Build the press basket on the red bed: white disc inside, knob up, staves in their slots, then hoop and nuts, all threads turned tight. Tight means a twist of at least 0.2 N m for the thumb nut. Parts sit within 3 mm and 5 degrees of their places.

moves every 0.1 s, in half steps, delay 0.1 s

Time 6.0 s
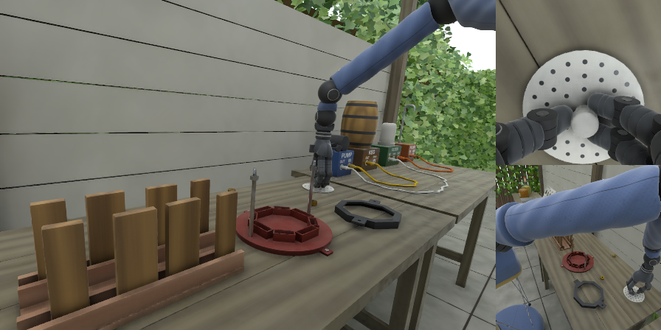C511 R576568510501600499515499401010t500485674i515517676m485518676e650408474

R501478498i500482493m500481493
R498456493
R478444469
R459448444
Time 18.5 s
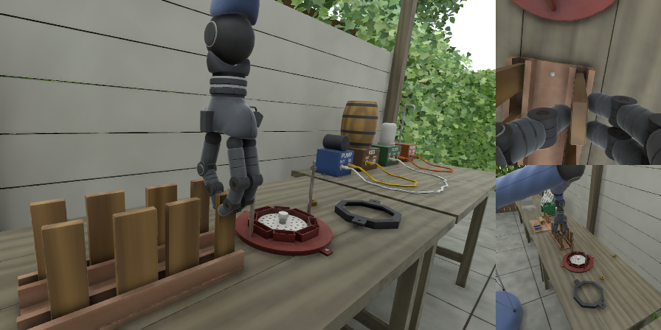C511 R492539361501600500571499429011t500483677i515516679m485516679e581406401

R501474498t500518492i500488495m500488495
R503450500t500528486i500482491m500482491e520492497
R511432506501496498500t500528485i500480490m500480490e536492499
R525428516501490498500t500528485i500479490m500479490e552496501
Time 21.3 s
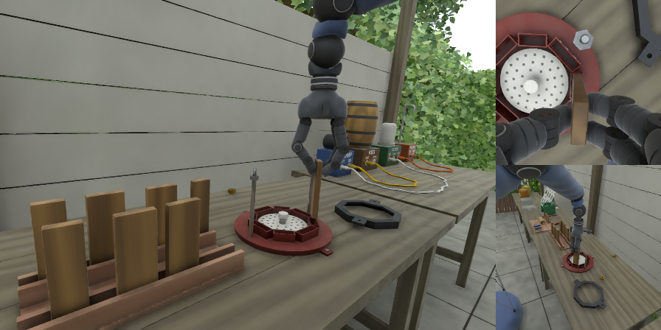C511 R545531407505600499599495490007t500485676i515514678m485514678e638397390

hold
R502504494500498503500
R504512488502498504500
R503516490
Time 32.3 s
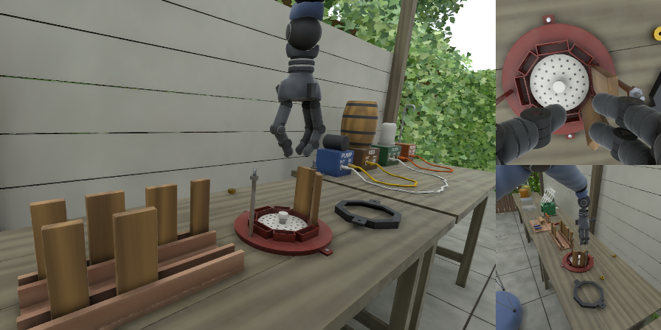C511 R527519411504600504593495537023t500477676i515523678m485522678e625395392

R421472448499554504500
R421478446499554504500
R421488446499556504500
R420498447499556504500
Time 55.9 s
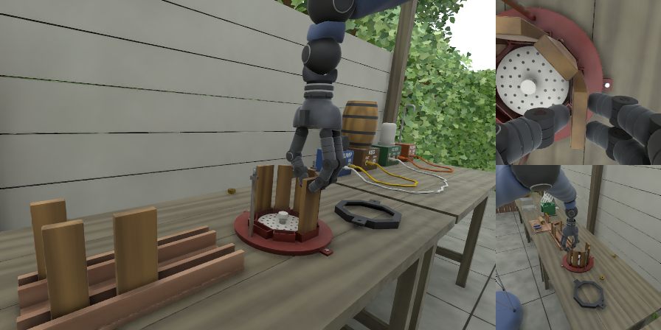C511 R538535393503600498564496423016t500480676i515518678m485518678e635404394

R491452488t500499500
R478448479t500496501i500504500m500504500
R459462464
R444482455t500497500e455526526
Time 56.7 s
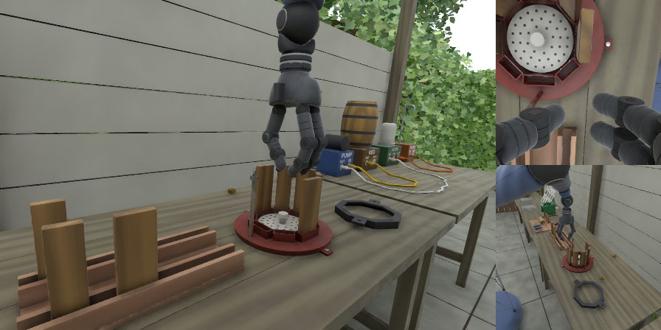C511 R520525379504600498563496423024t500476676i515523678m485523678e617401397

R437494448e422442481
R434494445
R428496443
R420496440
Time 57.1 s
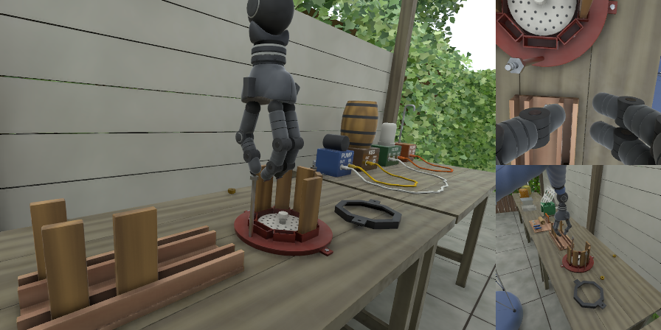C511 R505525367503600499564497423025t500476676i515523678m485523678e596389392

R420496437500500503500
R421496436
R421494436
R420494437499500504500
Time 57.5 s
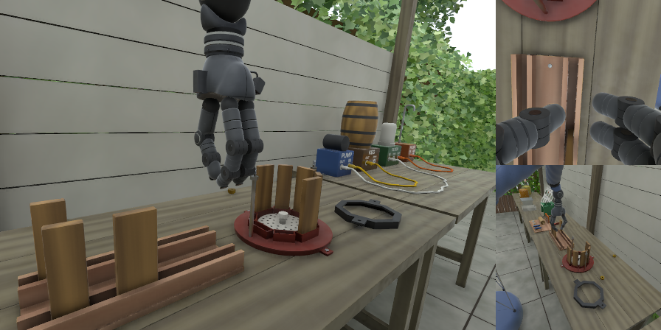C511 R486525353503600500564498423025t500476676i515523678m485523678e572382386

R420496437e415496476
R421496438e422526497
R434496451500500503500e438540509
R447500460e449528502
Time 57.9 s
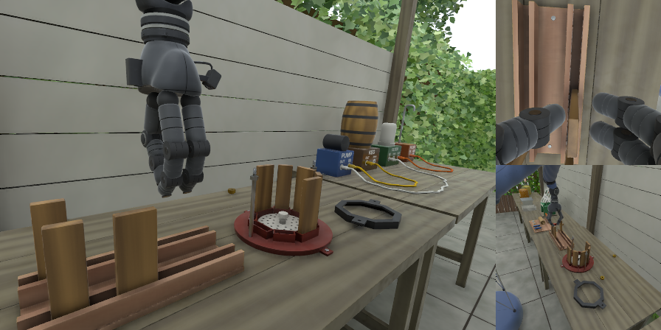C511 R470525340502600500564499423025t500476676i515523678m485523678e554384382

R461502468e461528506
R475502476e475534514
R490502487e489526514
hold
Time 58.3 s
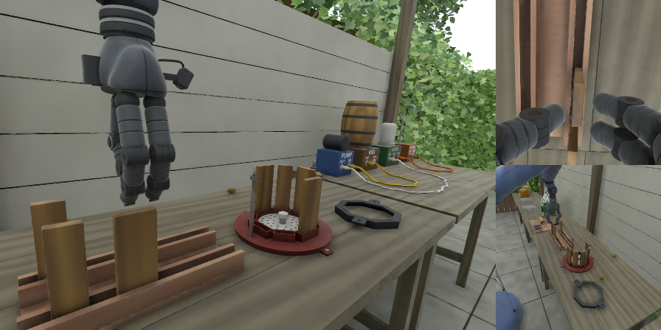C511 R463526336501600500564499423025t500476676i515523678m485523678e547389383

hold
hold
R501510498i500499500m500499500
R500524500t500504499i500496499m500496499
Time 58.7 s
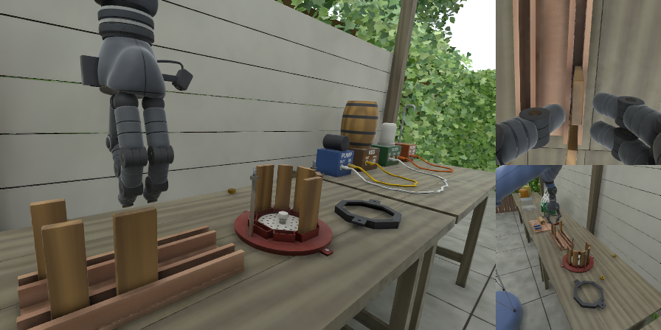C511 R463527336501600500564499423024t500476676i515523678m485523678e547389383

R501530498502500501500t500502500i500499500m500498500
R501528498t500505499i500496499m500496499
R502522497t500501501i500497500m500497500
R502518497t500503501i500496500m500496500
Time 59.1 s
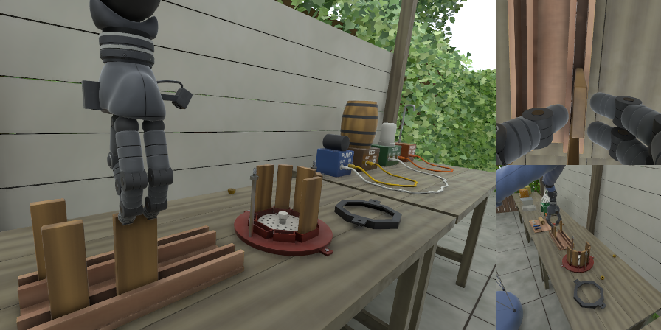C511 R463534336501600501564500423017t500480676i515519678m485519678e544392383

R501510498t500503501i500496501m500496501
Rt500505500i500496500m500496500
Rt500505500i500495500m500495500
R502492497t500503499i500498499m500498499
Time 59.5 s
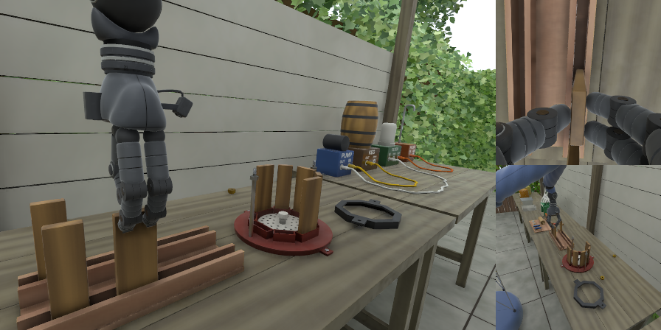C511 R463535336501600501564500423011t500483677i515516679m485516679e543393384

R502474497t500513494i500490496m500490496
R502452497t500523488i500482492m500482492
R509434504500506500500t500528485i500478490m500477490e536480502
R522430517500514500500t500526486e552486511
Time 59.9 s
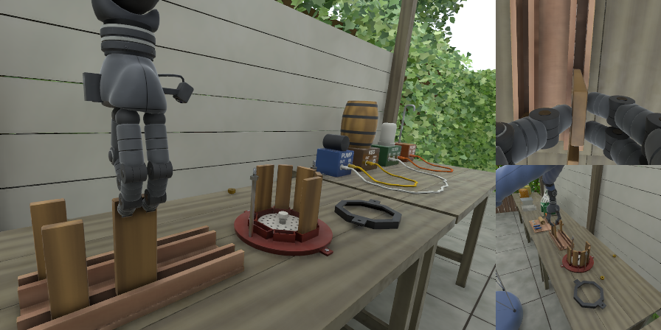C511 R464527337501600501563500422007t500485676i515515678m485515678e548389383

R547452538500530500500i500478490m500477490e574506531
R569484554499544502500
R582498561499550502500m500478490
R586498559498552499500
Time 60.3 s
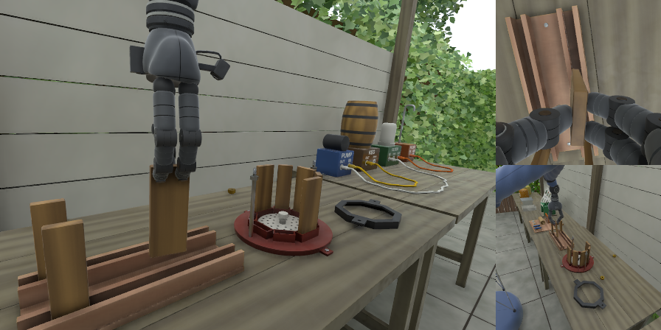C511 R478521348499600499537500407007t500485676i515515678m485514678e570393393

R585498554498552499500
R586498552500552500500
R585498556500552500500e614578541
R584498558498552499500e612592537
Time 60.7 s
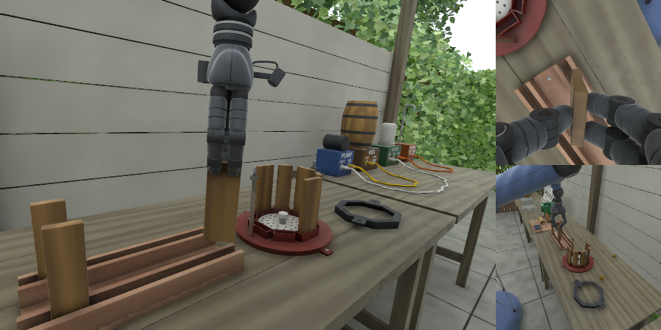C511 R496521360497600498498498400007t500485676i515515678m485514678e596407402

R570500550498544499500
R554498541500534497500
R547496538500530497500
R541496536501528498500e554548505
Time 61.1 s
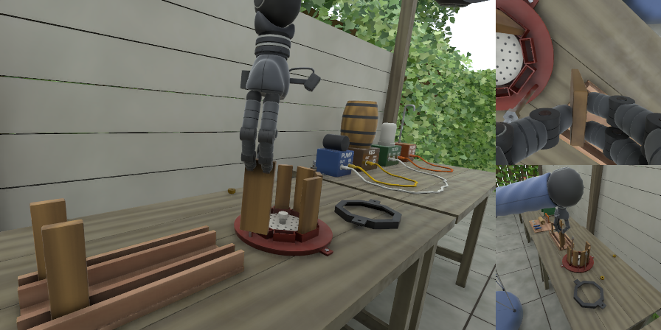C511 R510521371497600496469495405007t500485676i515515678m485514678e614425407

R533498532501524498500e541514496
R526496532501522498500e535502494
R525496534501522498500e535502494
R524496535500524497500e533496492
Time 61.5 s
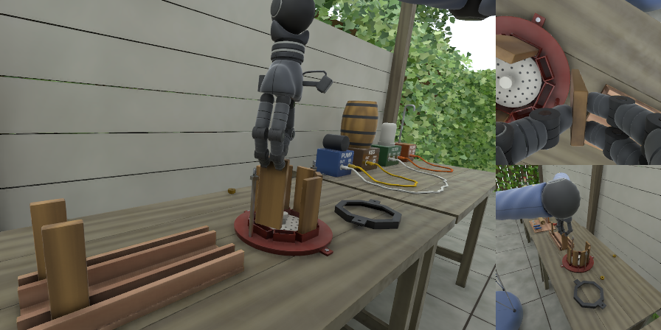C511 R516522379496600497452495412007t500485676i515515678m485514678e623427406

R512496554498534499500e526468485
R498498573497544500500e514430475
R481502568498542499500e486414475
R470508547500532500500e466422479
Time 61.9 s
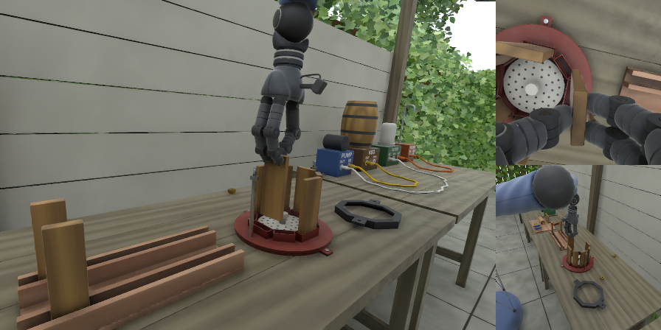C511 R515522393496600495429494430007t500485676i515515678m485514678e625414401

R476518525500518500500e469444484
R491522508e485482496
R501516498e499508504
R501504496500500503500e503508502
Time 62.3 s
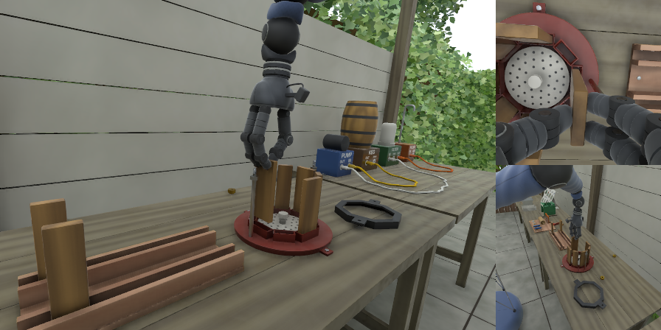C511 R513527397496600495423494436007t500485676i515515678m485514678e620406399

Re503506502
R501494496502500501500
hold
R500498497
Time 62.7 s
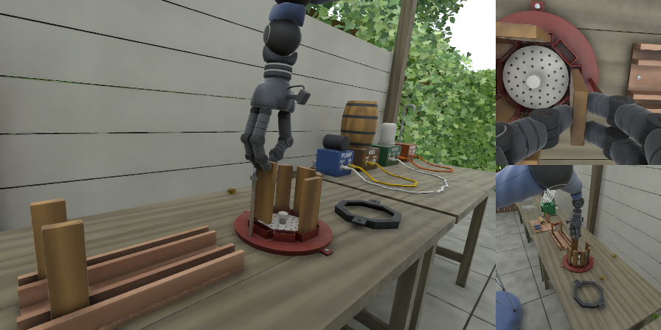C511 R512527396495600496423494436007t500485676i515515678m485514678e620406399

R501506498499500502500
R501514498498498503500
R502518497
R502518497
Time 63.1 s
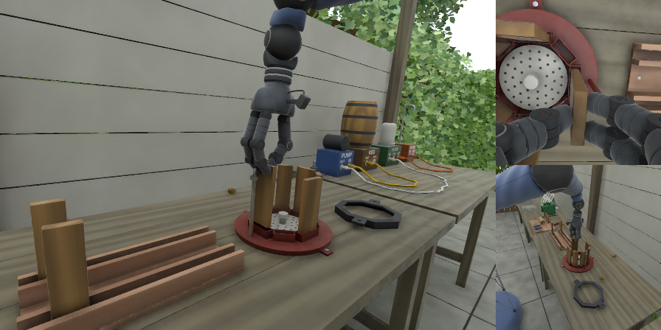C511 R512531396494600494424492436007t500485676i515515678m485514678e621409400

R500518497
R500518497
R501510498
R501502498
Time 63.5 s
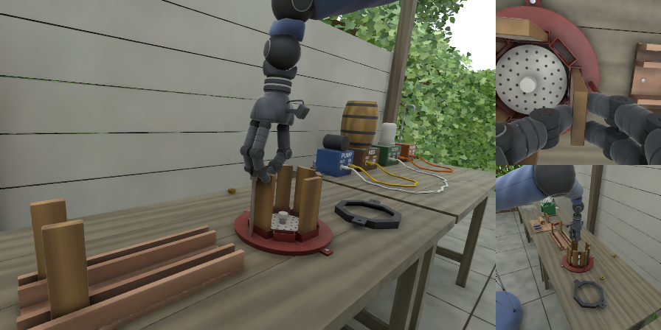C511 R512535396494600494424492436007t500485676i515514678m485514678e620412401

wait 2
R500498497t500514494i500487495m500487495
R500500497t500501500i500499500m500499500
Rt500499500i500501500m500501500
Rt500498500i500503500m500503500
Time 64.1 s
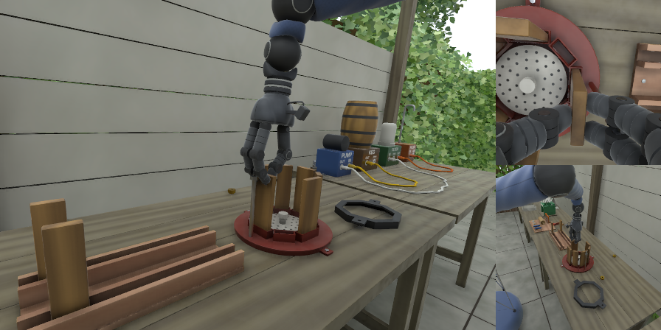C511 R512535396494600494424492435009t500483677i515515678m485515678e620412401

Rt500498499i500504500m500504500
R500496497t500498499i500505500
R500484497m500504500
R498470496i500506501m500504500
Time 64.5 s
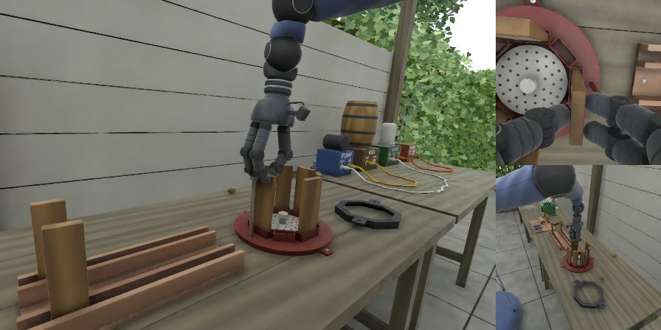C511 R513535396494600494424492435014t500480676i515516677m485518678e621411401

R493452490501496498500m500502500
R486442479501490498500t500498500i500506500m500503500
R467448458503478500500t500497501i500503500
R450458437503466500500t500497501i500501500
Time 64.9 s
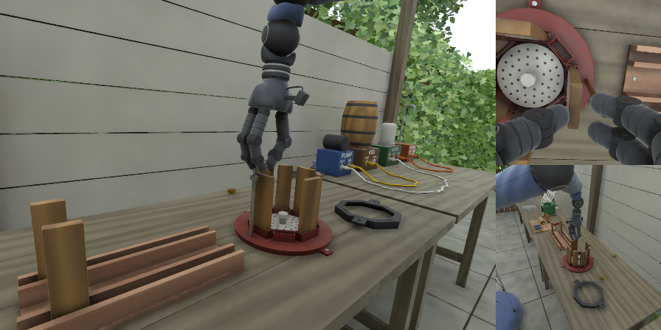C511 R509525393495600495428493431021t500479676i515523678m485521678e616403398

R440466427503460500500
R436470425503458500500
R436474425502458501500t500499500
R438478426502458501500
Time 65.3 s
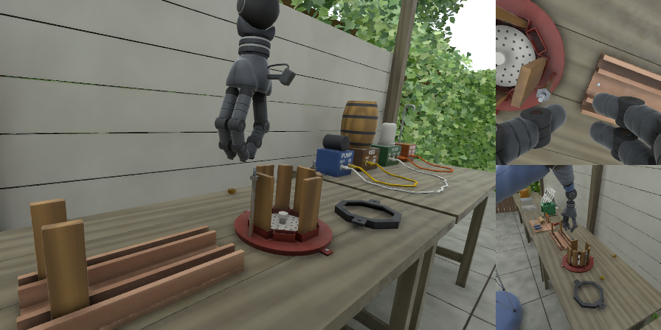C511 R496518378497600497452496412024t500477677i515523678m485522678e598389393

R438482426502458501500
R436486425502456501500
R435492424502456501500
R435498424502456501500
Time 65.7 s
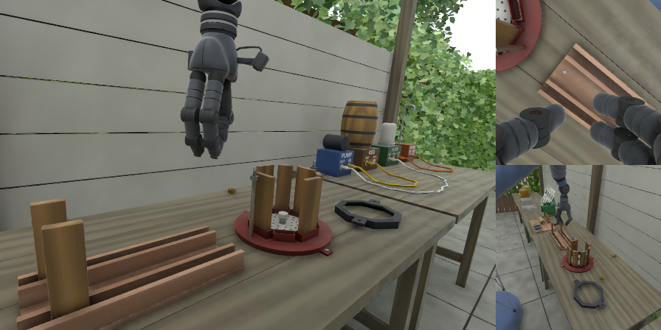C511 R481515362498600498483498401024t500476676i515523678m485522678e577379385

R435504424502456501500e411496478
R435510424500458500500e413520492
R437516428500458500500e415544506
R437520428502458501500e414556511
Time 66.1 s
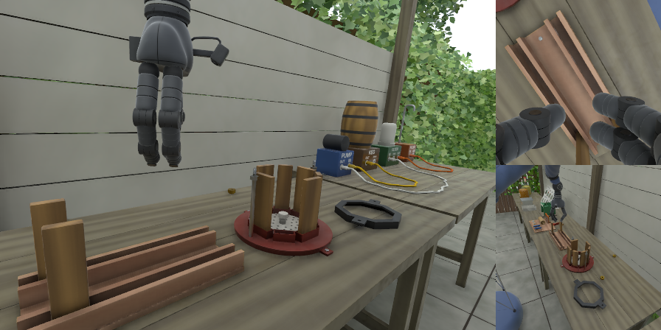C511 R467517345500600499516499401024t500476676i515523678m485522678e556380380

R440522430502460501500e414554505
R443520430500460500500e413544492
R451518438500466500500e427524480
R462516454500474500500e444510475
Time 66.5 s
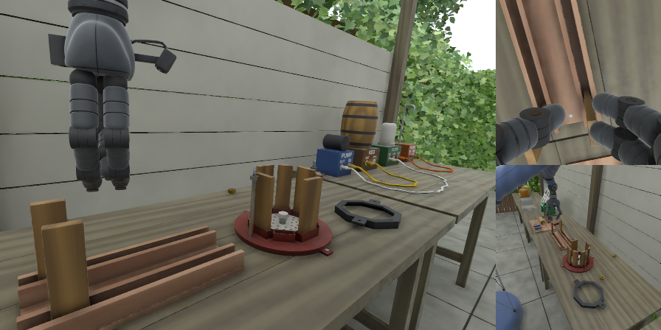C511 R453522330501600500546500411024t500476676i515523678m485522678e537388377

R474514465500482500500e458510483
R482512474499488502500e471522498
R491506486499492502500e486524509
R498500496
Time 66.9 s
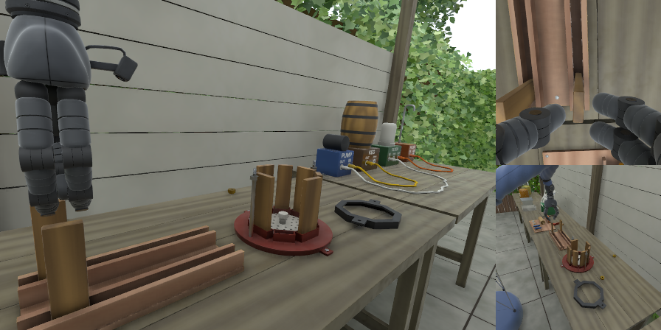C511 R447526323501600500557500418024t500476676i515523678m485522678e530390375

hold
hold
hold
hold
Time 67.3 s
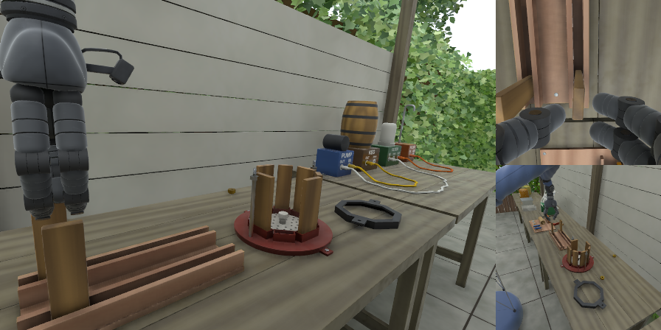C511 R447526323501600500558500418024t500476676i515523678m485522678e530391375

R501514498
R501528498503500500500t500504499i500497499m500497499
R501532498t500501500i500498500m500499500
R501528496t500505499i500497499m500496499
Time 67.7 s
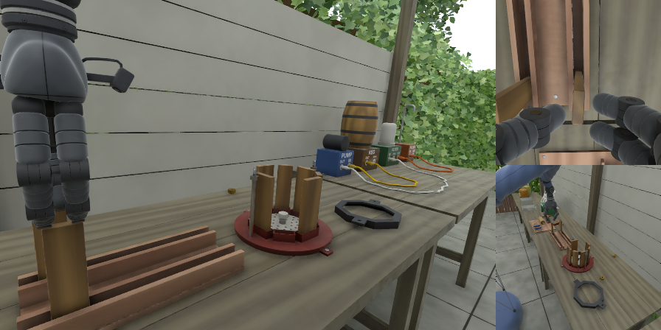C511 R447530324501600501558500418021t500478676i515521677m485521678e527393375

R502526497t500502501i500498501m500498501
R503522500t500504501i500496501m500496501
R503512500t500504501m500496501
R502502497t500505500i500495500m500494500
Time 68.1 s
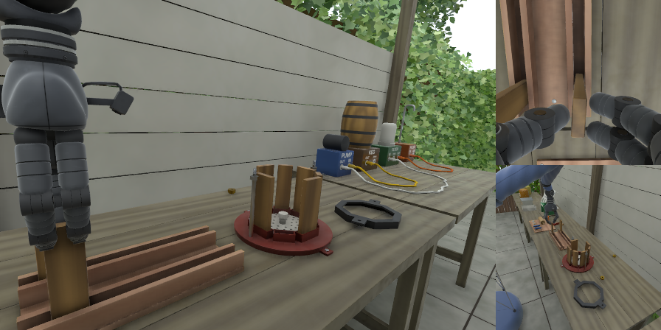C511 R447536324501600501558500418015t500481677i515518678m485518679e525395375

Rt500506500i500494500m500494500
R502494497t500503499i500498499m500497499
R501474498t500514494i500490496m500489495
R501452498t500524488i500482492m500481491e519486502
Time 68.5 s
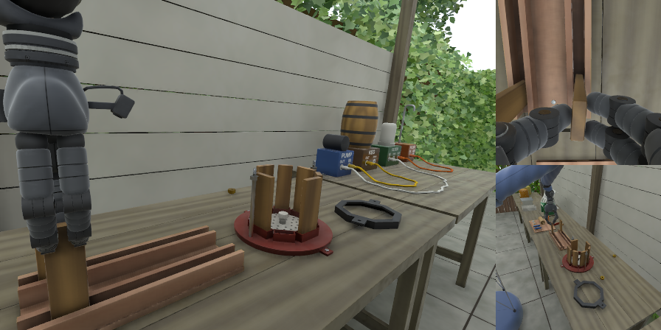C511 R447536324501600501558500418010t500484678i515516679m485516679e526394375

R508434503500502500500t500529484i500478489m500477489e531478506
R520430513500506500500t500528485i500478490e544476511
R546452532500512500500i500477490m500477489e563490530
R569484552500518500500e578512549
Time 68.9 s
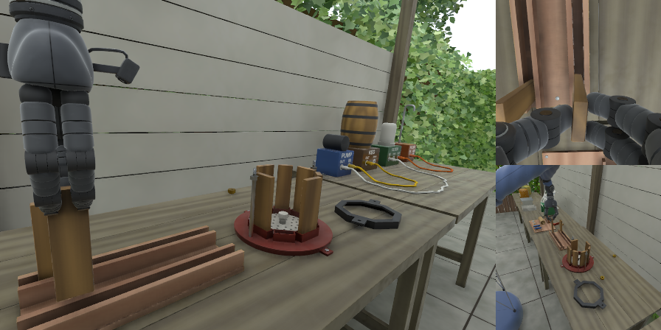C511 R450522326501600501555501416007t500485676i515515678m485515678e537389378

R580498563498520499500i500478490e590522557
R580498563498520499500e592526554
R578498559500522500500e593530550
R578498559500522500500e595534546
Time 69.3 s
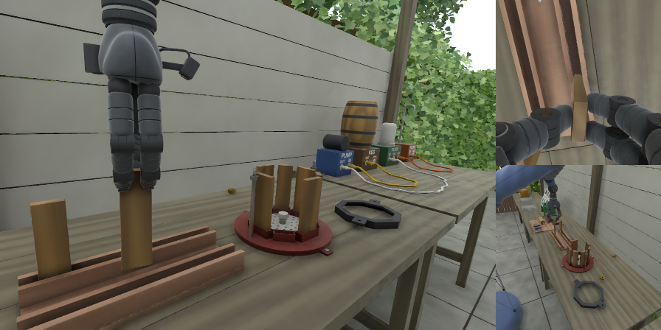C511 R468522340500600499541499409007t500485676i515515678m485515678e559395391

R578496559498520499500e598538543
R577496560500520497500e596546542
R579498562500520497500e600550537
R579498562501520498500e602554534
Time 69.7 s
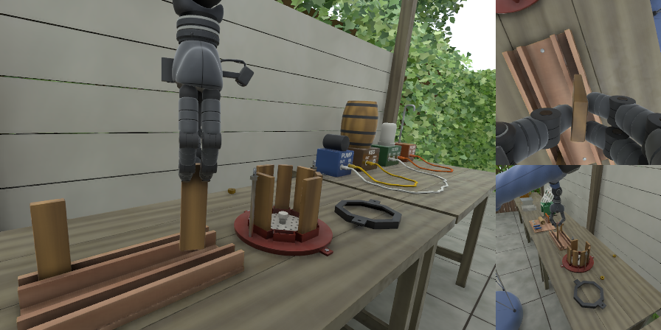C511 R485522354500600498526498404007t500485676i515515678m485515678e582404400

R580498563501522498500
R577498560500522497500
R561498546500516497500
R542496531501510498500
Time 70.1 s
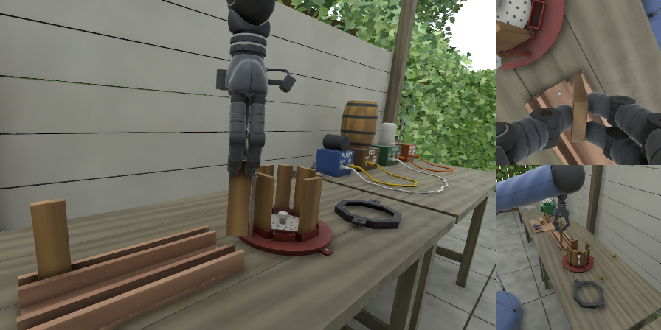C511 R502523368500600496511496401007t500485676i515515678m485515678e604419406

R532496527502510497500
R535496526502510497500e541532506
R535496526501508498500e544522501
R534496525500508500500e544506495
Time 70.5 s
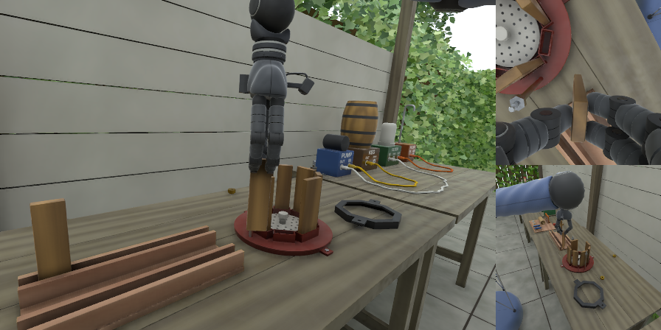C511 R510523374500600496503496400007t500485676i515515678m485515678e614426407

R535498524501508498500e540498493
R533496522501508498500e538502493
R532496524501510498500e538504493
R534500525501510498500e540502493
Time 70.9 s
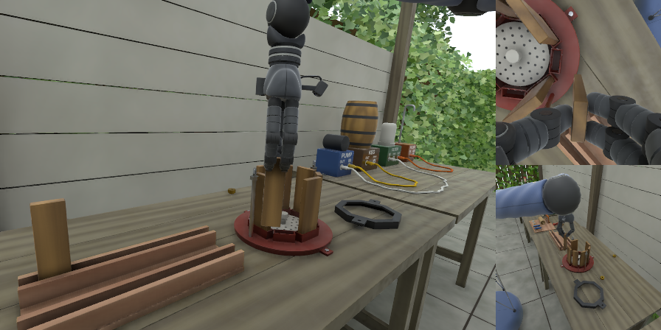C511 R517523380500600496497496400007t500485676i515515678m485515678e623425405

R535506524500508500500e537494488
R530512520500508500500e532476484
R519520512e512464484
R506522502e498466489
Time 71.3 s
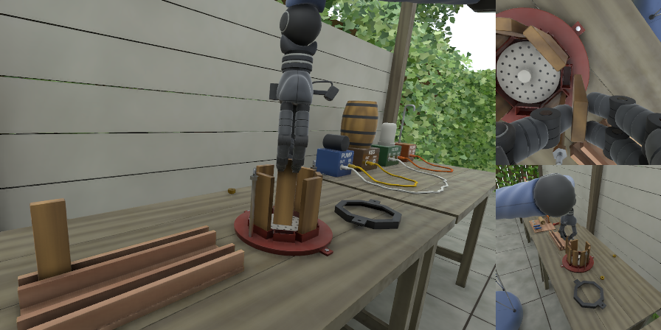C511 R524526386500600495491495401007t500485676i515515678m485515678e629420402

R500512497e496482495
hold
R502496497
hold
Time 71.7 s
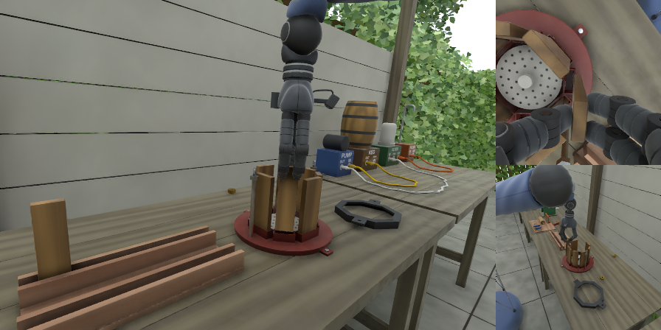C511 R524528386500600496491496401007t500485676i515515678m485515678e628417402

R501496498
R504500505503500500500e498488496
R504504511503498500500e496476492
R503506510503498500500e496476492
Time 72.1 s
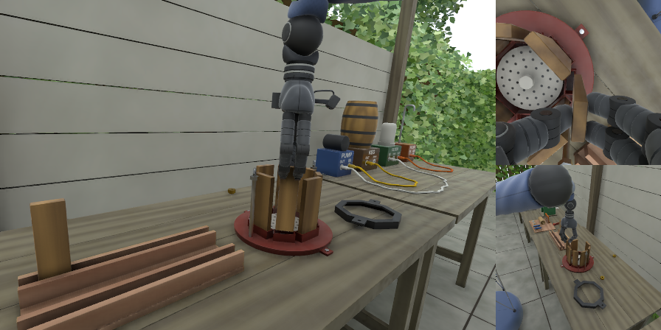C511 R524529387501600497491497400007t500485676i515515678m485515678e628414401

R504510505e498480493
R503512502e495482494
R503516500502500501500e494486495
R501518498e490488497
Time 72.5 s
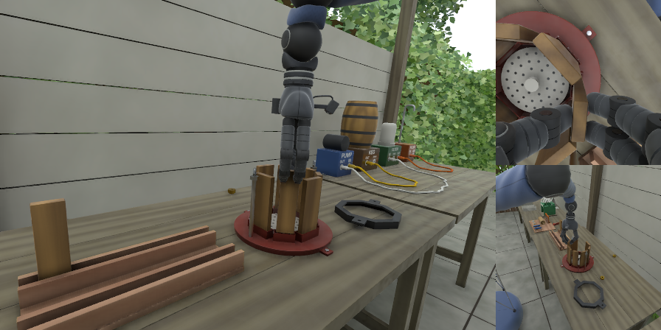C511 R525532389501600498492498400007t500485676i515515678m485515678e626409399

R500514497e491490498
hold
R502498497
hold
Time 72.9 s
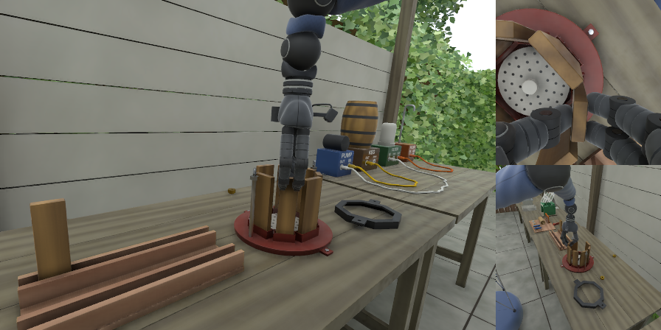C511 R525535389501600498492498400007t500485676i515515678m485515678e625407398

hold
R500498497t500518492i500485494m500485494
R500500497t500504498i500496499m500496499
Rt500499500i500501500m500501500
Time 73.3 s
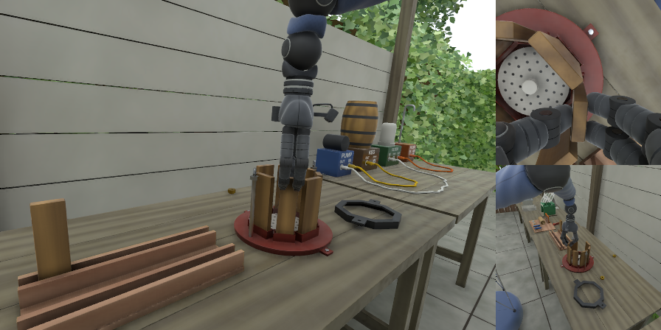C511 R525535389501600498492498400008t500485676i515515678m485515678e625407399

Rt500498500i500502500m500502500
Rt500498500i500503500m500503500
R501494498t500496499i500504499m500504499
R501482498
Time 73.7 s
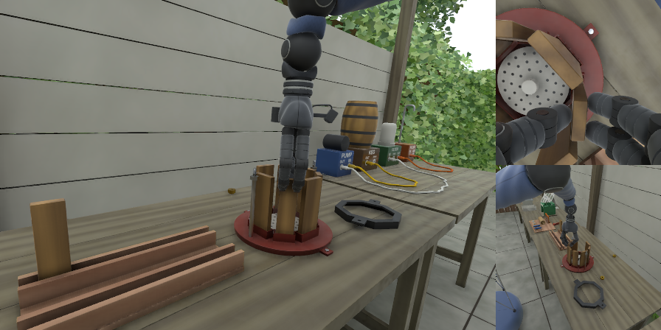C511 R525535389500600498492498400015t500481677i515519678m485518678e625407399

R499468494t500497500i500501500
R490452483500496500500
R477448468500492500500t500497500i500502500m500503500
R463464450500488500500t500497500e464496505
